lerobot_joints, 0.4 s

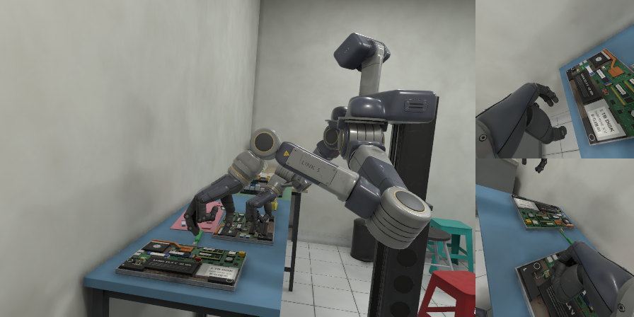R joints 44 43 -105 117 20 -61 41, 363 37 41, 3 18 -98, 77 63 14, 0, tips 21 44 80, 17 48 124, 6 43 74, -10 40 66, -22 39 59. L joints 93 65 -74 109 57 -77 19, 434 427 152, 0 0 -100, -98 -20 0, 52, tips 15 -13 124, 24 -80 125, 7 -80 125, -10 -40 66, -22 -39 60. Torso joints 603. Base. Camera 259 1136 404, 17 -98 -11, -98 -18 7
{"right_j1.pos": 44.3, "right_j2.pos": 42.8, "right_j3.pos": -104.6, "right_j4.pos": 117.5, "right_j5.pos": 19.8, "right_j6.pos": -60.8, "right_j7.pos": 41.1, "right_grip.pos": 0, "right_thumb_x.pos": 20.9, "right_thumb_y.pos": 44.4, "right_thumb_z.pos": 80.4, "right_index_x.pos": 17.3, "right_index_y.pos": 48.1, "right_index_z.pos": 124.3, "right_middle_x.pos": 6.2, "right_middle_y.pos": 43.3, "right_middle_z.pos": 74.3, "right_ring_x.pos": -10.0, "right_ring_y.pos": 39.9, "right_ring_z.pos": 65.9, "right_little_x.pos": -22.0, "right_little_y.pos": 39.0, "right_little_z.pos": 59.5, "left_j1.pos": 92.6, "left_j2.pos": 65.0, "left_j3.pos": -73.9, "left_j4.pos": 108.9, "left_j5.pos": 57.5, "left_j6.pos": -77.1, "left_j7.pos": 19.2, "left_grip.pos": 54, "left_thumb_x.pos": 15.0, "left_thumb_y.pos": -13.2, "left_thumb_z.pos": 124.1, "left_index_x.pos": 23.9, "left_index_y.pos": -79.9, "left_index_z.pos": 125.2, "left_middle_x.pos": 6.6, "left_middle_y.pos": -79.9, "left_middle_z.pos": 125.4, "left_ring_x.pos": -10.2, "left_ring_y.pos": -39.9, "left_ring_z.pos": 66.1, "left_little_x.pos": -21.6, "left_little_y.pos": -39.0, "left_little_z.pos": 59.6, "t1.pos": 603.3, "forward.pos": 0.0, "left.pos": 0.0, "turn_left.pos": 0.0}

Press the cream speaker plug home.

{"right_j1.pos": 46.4, "right_j2.pos": 41.3, "right_j3.pos": -108.1, "right_j4.pos": 114.7, "right_j5.pos": 17.6, "right_j6.pos": -57.0, "right_j7.pos": 40.7, "right_grip.pos": 0, "right_thumb_x.pos": 21.4, "right_thumb_y.pos": 44.3, "right_thumb_z.pos": 80.8, "right_index_x.pos": 16.4, "right_index_y.pos": 51.4, "right_index_z.pos": 125.0, "right_middle_x.pos": 6.2, "right_middle_y.pos": 43.3, "right_middle_z.pos": 74.2, "right_ring_x.pos": -10.0, "right_ring_y.pos": 39.9, "right_ring_z.pos": 66.6, "right_little_x.pos": -21.8, "right_little_y.pos": 39.1, "right_little_z.pos": 59.6, "left_j1.pos": 92.4, "left_j2.pos": 65.0, "left_j3.pos": -73.9, "left_j4.pos": 108.6, "left_j5.pos": 57.4, "left_j6.pos": -77.0, "left_j7.pos": 19.2, "left_grip.pos": 54, "left_thumb_x.pos": 15.0, "left_thumb_y.pos": -12.6, "left_thumb_z.pos": 124.2, "left_index_x.pos": 23.8, "left_index_y.pos": -79.9, "left_index_z.pos": 125.2, "left_middle_x.pos": 6.6, "left_middle_y.pos": -79.8, "left_middle_z.pos": 125.4, "left_ring_x.pos": -10.3, "left_ring_y.pos": -39.9, "left_ring_z.pos": 66.1, "left_little_x.pos": -21.4, "left_little_y.pos": -39.5, "left_little_z.pos": 59.7, "t1.pos": 603.0, "forward.pos": 0.1, "left.pos": -0.1, "turn_left.pos": 0.0}
